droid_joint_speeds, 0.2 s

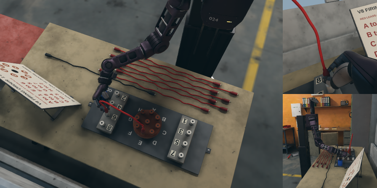R joints 10 11 50 76 60 -55 -8, 490 -419 106, 64 53 -55, 68 -72 9, 4, tips 13 27 104, 13 50 105, 5 38 53, -8 36 48, -18 35 43. Torso joints 791. Base. Camera 854 -160 1178, -40 -10 -91, -22 98 -1

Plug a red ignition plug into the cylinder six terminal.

[0.02, 0.02, 0.00, -0.13, 0.08, 0.04, -0.13, 1.00, 0.000, 0.000, 0.000, 0.000, 0.000, 0.000, 0.000, 0.000, 0.000, 0.000, 0.000, 0.000, 0.000, 0.000, 0.000, 0.000, 0.000, 0.000, 0.00]
